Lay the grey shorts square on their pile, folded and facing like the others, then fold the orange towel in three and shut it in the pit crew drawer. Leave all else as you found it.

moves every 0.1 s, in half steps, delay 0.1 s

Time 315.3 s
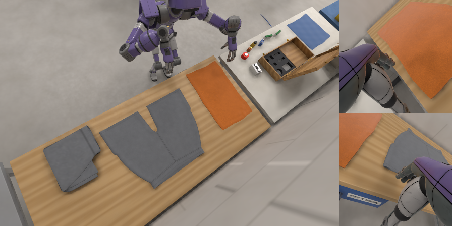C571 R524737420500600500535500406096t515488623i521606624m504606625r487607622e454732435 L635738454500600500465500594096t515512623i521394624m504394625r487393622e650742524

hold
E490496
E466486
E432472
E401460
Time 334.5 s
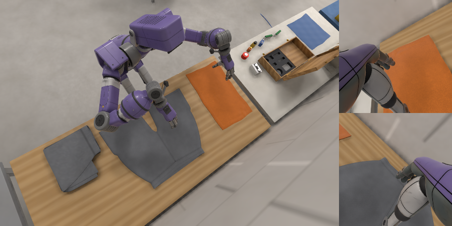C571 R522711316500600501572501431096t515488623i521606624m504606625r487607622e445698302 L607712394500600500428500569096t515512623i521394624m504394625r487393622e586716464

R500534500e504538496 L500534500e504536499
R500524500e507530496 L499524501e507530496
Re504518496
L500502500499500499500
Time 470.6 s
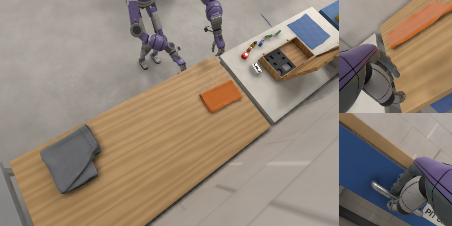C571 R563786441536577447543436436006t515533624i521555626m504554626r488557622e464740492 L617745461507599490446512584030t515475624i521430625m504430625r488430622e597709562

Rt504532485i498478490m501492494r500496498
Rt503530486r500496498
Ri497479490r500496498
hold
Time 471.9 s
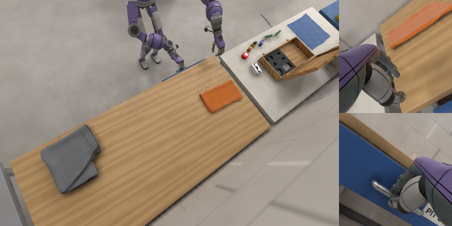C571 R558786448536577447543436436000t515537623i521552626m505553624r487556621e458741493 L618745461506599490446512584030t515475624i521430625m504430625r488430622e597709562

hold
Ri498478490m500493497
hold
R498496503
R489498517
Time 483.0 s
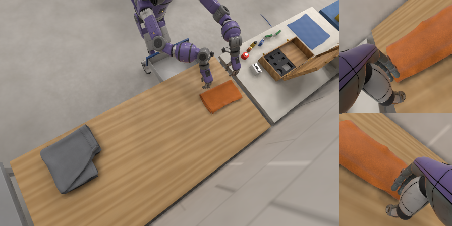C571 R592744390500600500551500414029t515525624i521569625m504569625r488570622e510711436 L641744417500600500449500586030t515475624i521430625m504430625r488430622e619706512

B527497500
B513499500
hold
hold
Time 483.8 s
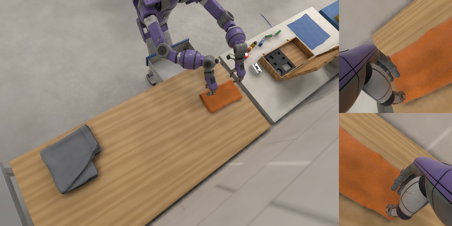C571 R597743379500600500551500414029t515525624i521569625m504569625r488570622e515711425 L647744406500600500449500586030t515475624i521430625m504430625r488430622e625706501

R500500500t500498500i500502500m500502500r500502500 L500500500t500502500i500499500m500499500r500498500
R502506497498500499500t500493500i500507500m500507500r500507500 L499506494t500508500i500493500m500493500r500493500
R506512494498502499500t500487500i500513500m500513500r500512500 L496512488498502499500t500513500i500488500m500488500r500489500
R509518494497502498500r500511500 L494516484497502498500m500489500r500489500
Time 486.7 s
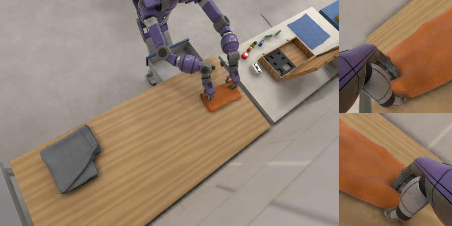C571 R600759376505600492548491413040t515519625i521574626m504573625r488573622e516719429 L646759400504600491452510587038t515480625i521428626m504427626r488428622e621714500

Rt500506499i500494499m500495500r500495500 Lt500494499i500509499m501506499r500506499
Rt500506499i500493499m500495500r500495500 L501508503t499494499i500508499r500506500
Rt500506500i500494500m500495500r500494500 Lt499494500i500507500m500505500r500505500
Rm500495500r500494500 Li500507500r500505500
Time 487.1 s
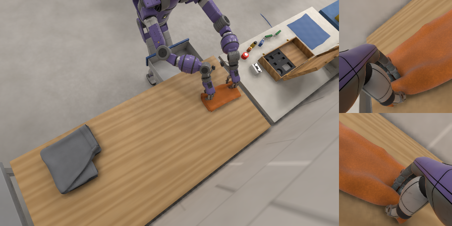C571 R600759376505600492548491413027t515525624i521568625m504568625r488567622e516719429 L645759400504600491452510587025t515474624i521435626m504434625r488436622e621714500

Rt500504500i500495500m500495500r500494500 Lt500495500i500508500m500504501r500506500
Rt500505500i500493500m500495500r500494499 Lt500493499i500509499m500505500
Rt500506500i500493500m500495500r500494499 Lt500492499i500504499m500506500r500506500
Ri500492499m500494500r500494499 Lt499495499m500506499r500507499
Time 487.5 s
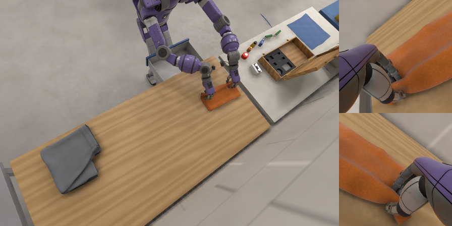C571 R600759376505600492548491413021t515528625i521565626m504564625r488561622e516719429 L645758400504599491452510587019t516473625i521439627m504437626r488440622e621714500

Rt500507500i500492499m500494500r500495500 Lt499497499m500506499r500507499
R497508501t499508499i500496499m500493499r500495500 Lm500507499r500507499
Rt499503499m500493499r500495500 Lr500507499
Rt500509498i500492498m500496499r500495499 Li500504499m500502499r500503499
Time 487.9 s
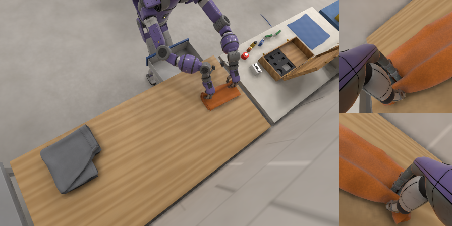C571 R600759376505600492548491413014t516531626i521561627m504560626r488556622e516719429 L645758400504600491452510587017t516473625i521440626m504441626r487446622e621714500

Rt500513496i499490497m501496497 Lt500490498i500506498m501502498
Rt500517495i499489497m501495497 Lt500486496i499508497m501503498
Lt500484496i499509497
Lm500504499
hold
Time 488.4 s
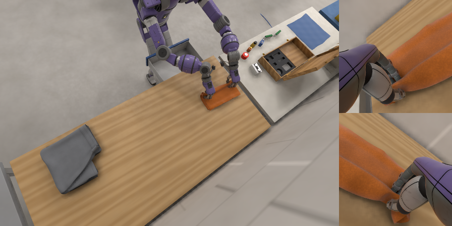C571 R600759376505600492548491413011t516533625i521559626m504558625r487553622e516719428 L645758400504600491452510587012t516470624i521442626m504443625r487447622e621714500

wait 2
Rt501517495i500488496 Lt500485496i500510497m500504498
Rt502525491i499484494m500492497 Lt501477492i499514495m501507497
Rt502529489i499482493 Lt502473490i499516493m501508496
Rt502528488m500491496
Rt502528488i499482493
Rm501491496 Li499516494r500503499
R498506499 L502506504m500508497
R498494499 L501496506
R498480499499500502500 L500482507t502474490
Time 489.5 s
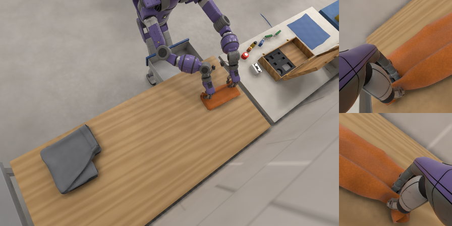C571 R600758376505600492548491413009t516535625i521559626m504558625r487553622e516719428 L645758400504600491452510587010t516468624i521443626m504444625r487447622e621714501

R494466501 L498468506500498500500i499517493m500508496
R493458503 L496458507r501503499
R491454506498498499500 L492452509498498499500m501509496
R490452508e483482486 L489450512498498499500e517480514
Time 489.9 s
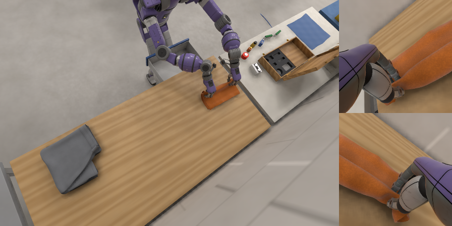C571 R600752377504600491548490413008t516535625i521559626m504558625r487553622e515717427 L645752402504600491452510587009t516467624i521443626m503444625r487447622e623712502

R485448512498498499500 L484450516498498499500
R481446514498498499500r500498500 L479448520498498499500
R475446519498498499500 L473446526498496499500
R469446525498498499500 L468446529498496499500t502474490
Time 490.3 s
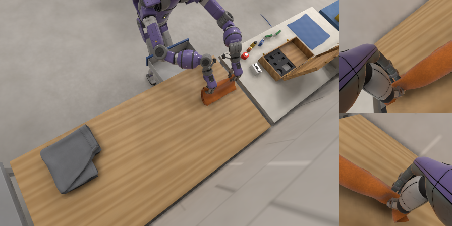C571 R597741379506599490550488414008t516535625i521559626m504558625r487553622e510714424 L641741405506599490451512586009t516467624i521443626m504444626r487448622e627709505

R464454529498496499500 L463452533498498499500
R462460532498496499500 L458458537498498499500
R461472534 L459472540498496499500r500503499
R462482535500498500500 L461482541e513498523
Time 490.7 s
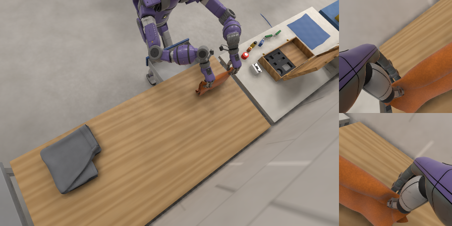C571 R589731385507599488552486416008t516535625i521559626m504558626r487552622e503714422 L633731412507599488449514585009t516467624i521443626m504444626r487448622e630707510

R463488538498496499500e461504493 L461488541498498499500t502474490e513498523
R463490538 L461490541498498499500
R463492538500498500500 L461494541500498500500
R466494537500498500500 L463494541500498500500
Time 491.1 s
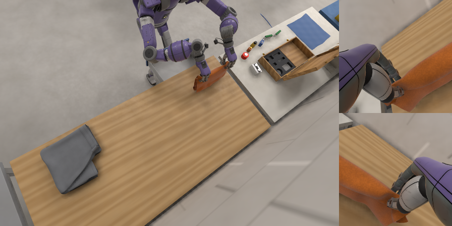C571 R581727393509599486553484417008t516535625i521559626m504558626r487552622e495715420 L625727421508599486447516583009t516467624i521443626m504444626r487448622e633708516

R467496536 L466496540500498500500
R468498534500498500500 L468498537500498500500
R473498530498498499500 L471500533500498500500
R476500525 L475500527
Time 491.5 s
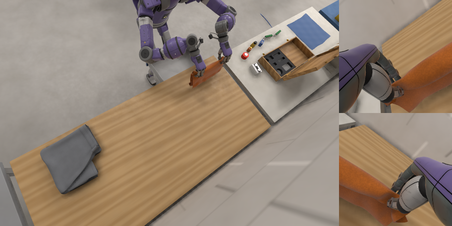C571 R573726402510598486554483418008t517535625i521559626m504558626r487552622e487718420 L616726430509599485446517582009t516467624i521443626m504444626r487448622e634709520

R487500516 L487500516501498498500
hold
L500500500500500500500
hold
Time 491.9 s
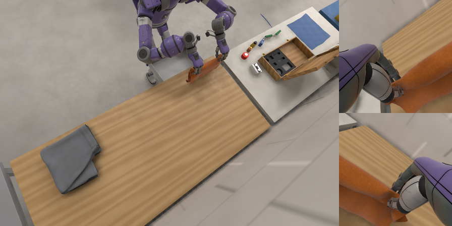C571 R571726404510598485554482418008t517536625i521559626m504558626r487552622e486718421 L614726433510599486445517582009t516467624i521443626m504444626r487448622e634710520

hold
hold
B497499500
B488496500
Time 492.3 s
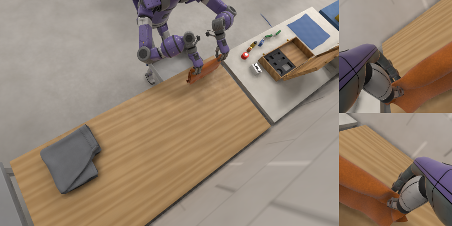C571 R571726404510598485554483418008t517536625i521559626m504558626r487552622e486718421 L614726433509599486445517582009t516467624i521443626m504444626r487448622e634710520

B475491501
B461485501
B451481501
B448480501
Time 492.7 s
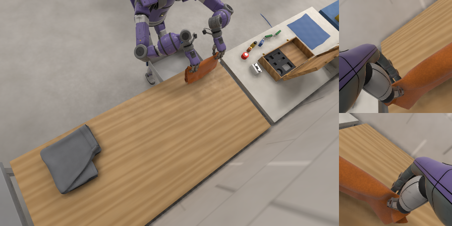C571 R561726412509599486555483418008t517535625i521559626m504558626r487552622e473718430 L604726441509599486445517582009t516467624i521443626m504444626r487448622e621710530

B449481501
B455483501
B465487500
B479492500
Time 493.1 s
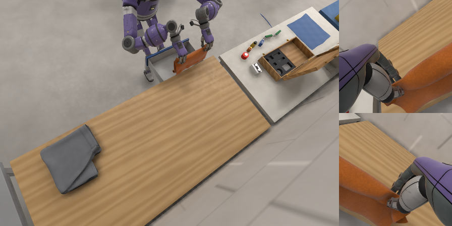C571 R542726426510598485555482418008t517536625i521559626m504558626r487552622e456718442 L585726454510598485445517582009t516467624i521443626m504444626r487448622e603710542

B493497500
hold
hold
hold
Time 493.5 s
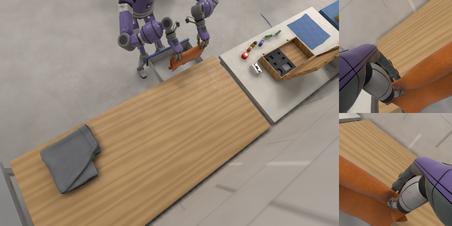C571 R539726427510598485555482418008t517536625i521559626m504558626r487552622e455718443 L582726456509599486445517582009t516467624i521443626m504444626r487448622e602710544

hold
hold
hold
hold
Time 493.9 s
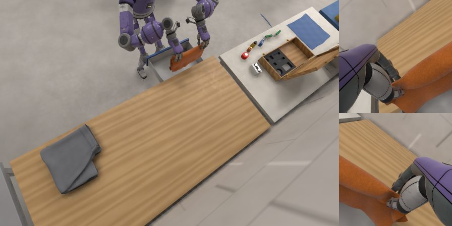C571 R539726427510598485555483418008t517536625i521559626m504558626r487552622e455718443 L582726456509599486445517582009t516467624i521443626m504444626r487448622e602710543

hold
hold
hold
hold
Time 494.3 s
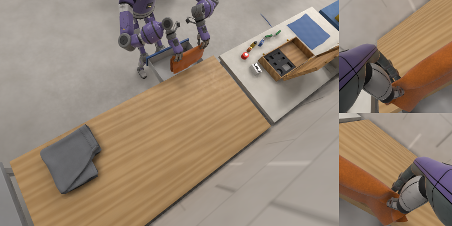C571 R539726427510598485555483418008t517536625i521559626m504558626r487552622e455718443 L582726456509599486445517582009t516467624i521443626m504444626r487448622e602710543

hold
hold
hold
hold
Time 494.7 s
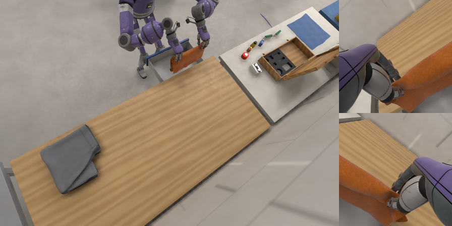C571 R539726427510598485555483418008t517536625i521559626m504558626r487552622e455718443 L582726456509599486445517582009t516467624i521443626m504444626r487448622e602710543

hold
hold
hold
R500500500
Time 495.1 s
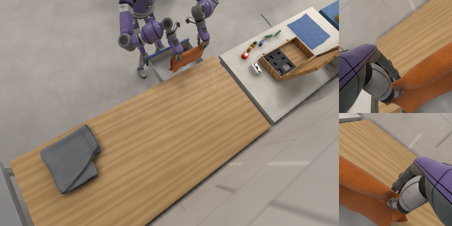C571 R539726427510598485555483418008t517536625i521559626m504558626r487552622e455718443 L582726456509599486445517582009t516467624i521443626m504444626r487448622e602710543

hold
hold
hold
hold
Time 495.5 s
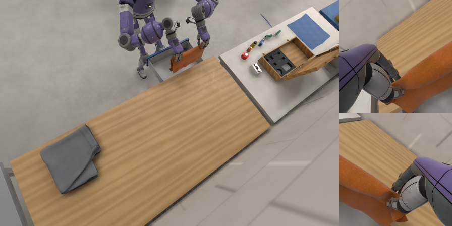C571 R539726427510598485555483418008t517536625i521559626m504558626r487552622e455718443 L582726456509599486445517582009t516467624i521443626m504444626r487448622e602710543

hold
hold
hold
hold
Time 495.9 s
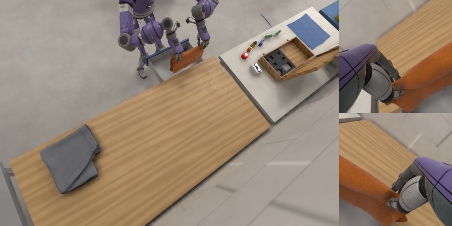C571 R539726427510598485555483418008t517536625i521559626m504558626r487552622e455718443 L582726456509599486445517582009t516467624i521443626m504444626r487448622e602710543

hold
hold
hold
hold
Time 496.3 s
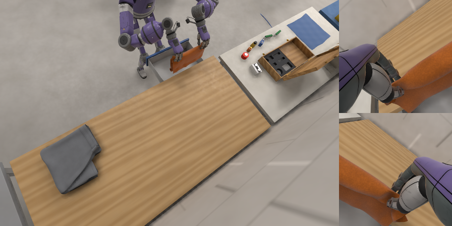C571 R539726427510598485555483418008t517536625i521559626m504558626r487552622e455718443 L582726456509599486445517582009t516467624i521443626m504444626r487448622e602710543

hold
hold
hold
hold
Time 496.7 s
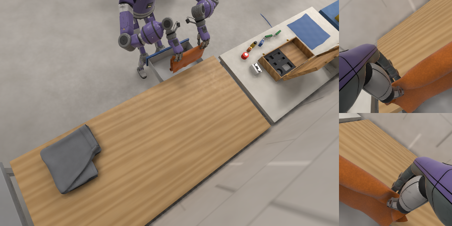C571 R539726427510598485555483418008t517536625i521559626m504558626r487552622e455718443 L582726456509599486445517582009t516467624i521443626m504444626r487448622e602710543

hold
hold
hold
hold
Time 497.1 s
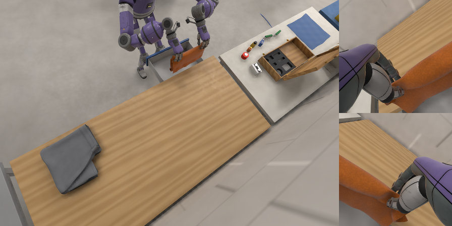C571 R539726427510598485555483418008t517536625i521559626m504558626r487552622e455718443 L582726456509599486445517582009t516467624i521442626m504444626r487448622e602710543

hold
hold
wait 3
R500510500 L500510500
R500520500502500501500 L500520500502500501500
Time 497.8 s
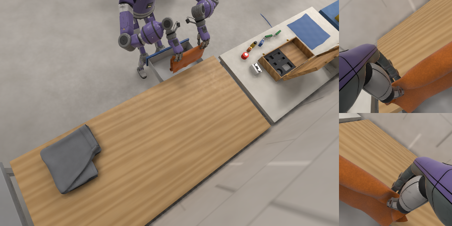C571 R539726427510598485555482418008t517536625i521559626m504558626r487552622e455718443 L582726456509598486445517582009t516467624i521442626m504444626r487448622e602710543

R498528499503500502500 L500528500
R498532499 L500530500502500501500
R500534500502500501500 L499534502503500502500
R499536502503500502500 L499538502
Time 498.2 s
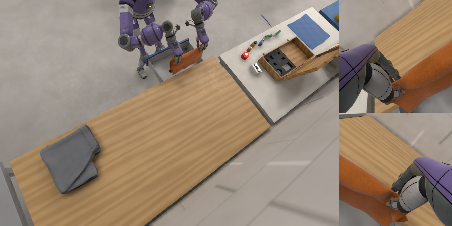C571 R539733427509599487555484418008t517535625i521559626m504558626r487552622e454720444 L582732456508599487445515582009t516467624i521443626m504444626r487448622e601712544

R497540501 L499542502502500501500
R497544501503500502500 L499544502503500502500
R499546502503500502500 L500544500503498502500
R500548500503500502500 L500548500503498502500
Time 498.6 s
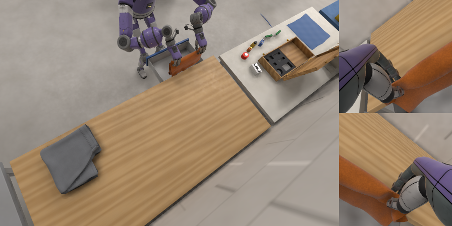C571 R539743428507599490555488418008t517535625i521559626m504558626r487552622e451725447 L581743456507599490444512582009t516467624i521443626m504444626r487448622e600717546

R497548501503500502500 L499550502503500502500i499518493e497514508
R497550501503500502500e487514508 L498550503503500502500e497512508
R497550501503500502500e487512508 L498550503503500502500
R498550503503500502500e491514511 L498550503t502473490m500509496r501503499
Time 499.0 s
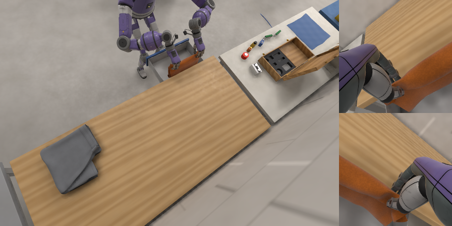C571 R539752428505600492556490417008t517535625i521559626m504558626r487552622e450728448 L581752457505600492444509582009t516468624i521443626m504444626r487448622e599720547

R497548505503500502500 L498548503502500501500
R495546504r500498499 L497546505503500502500
R493544507504500501500 L494544508503500502500r500503499
R491542511 L491542511t502472489i499518493m501509496
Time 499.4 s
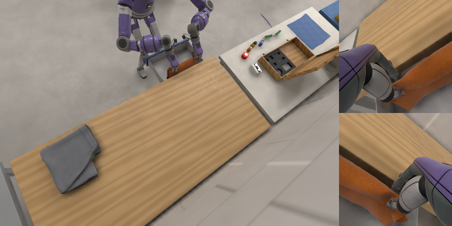C571 R538764429504600495556494417008t517535625i521559626m504558625r487552622e447732451 L580764458503600495444506583009t516468625i520443626m504444626r487449622e597725550

R489538512502500501500 L491538513502500501500
R490534515 L490534515r501503499
R490530515502500501500 L489530517502500501500t503472489m500509496
R488526514 L489526517i501518493r501503499
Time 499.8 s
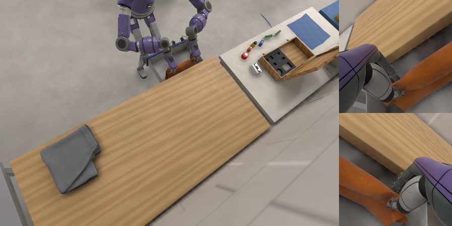C571 R536771432503600495556494417008t517535625i521559626m504558625r487551622e445735453 L578771461503600495445505583009t515468625i519444626m504445626r487449622e596727552

R488522514 L492522516
R491516513 L493518514m501510496
R493510510502500501500 L494510508t502471489r500503499
R498504503
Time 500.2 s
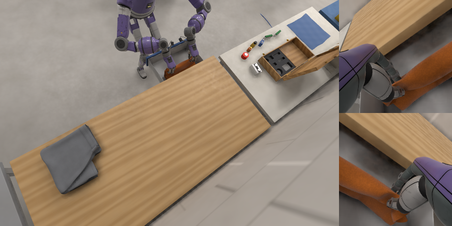C571 R533775435503600496556495417008t517535625i521559626m504558625r487551622e443737455 L576775464502600496444505583008t516468625i521444626m503445626r487449622e595730554

Li498518493
Lr501503499
Lt502470488i499519492
Lm501510495
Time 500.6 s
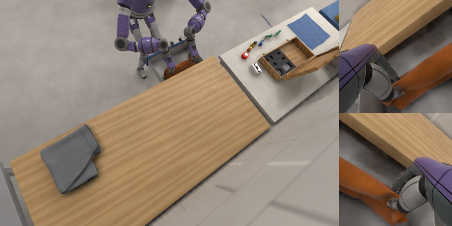C571 R533775435503600496556496417008t517535625i521559626m504558625r487551622e443737455 L576775464502600496445505583008t515468625i517444626m503446626r487450623e595730554

hold
hold
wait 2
R495502504 L497502505
R491504511 L492506512
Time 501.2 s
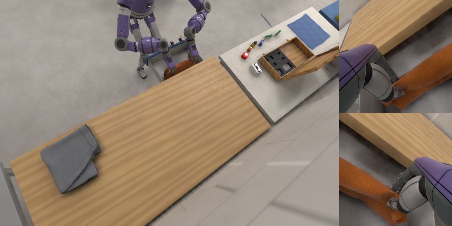C571 R533775435503600496556496417008t517535625i521559626m504558625r487551622e442737456 L576775464502600496445505583008t515468625i516445626m503446626r487450623e595730555

R487508515e487500501 L489508517
R488510518e487500501 L488510518e502500508
R485512519 L487512520
R484514520 L487514523
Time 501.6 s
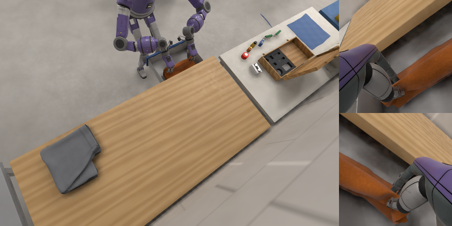C571 R531777439503600496556495417008t517535625i521559626m504558625r487551622e440738456 L573777467502600496445505583008t515468625i516445626m503446626r487450623e595731557

R484518520 L484518523502498501500
R486518522 L486518522
R484522520 L486522522502500501500
R485522519502500501500 L487524520
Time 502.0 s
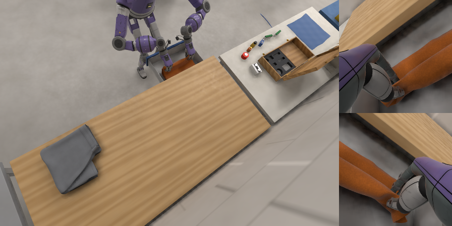C571 R528780443503600496556496417008t517535625i521559626m504558625r487551622e437739458 L570780471502600496444504583008t515468625i516445626m503446626r487450623e595732559

R488524518 L488524518
R490522515 L490522515
R489522512 L491522513
R491522511i499482493 L492522512
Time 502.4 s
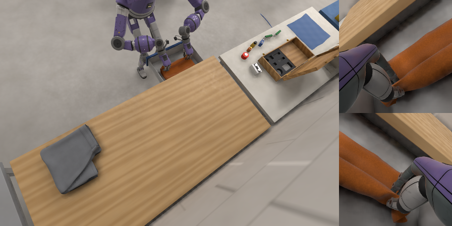C571 R525785447502600497556496417008t517535625i521559626m504558625r487551622e434741461 L568785475502600497444504583008t515468625i516445626m503446626r487450623e594735562

R493520510 L496520509
R496516507 L497516508
L498508503
Rt501528488 L499504502
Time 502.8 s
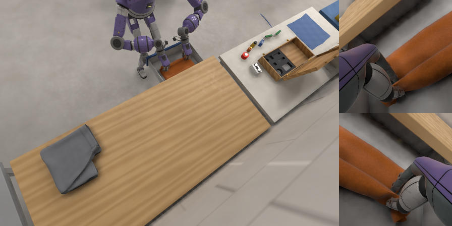C571 R524790449502600497556496417008t517535625i522558626m504557625r487551622e433742463 L566790477502600497444504583008t515468625i516445626m504446626r487450623e592736564

hold
hold
R500506500 L502506501
R500512500 L502510501
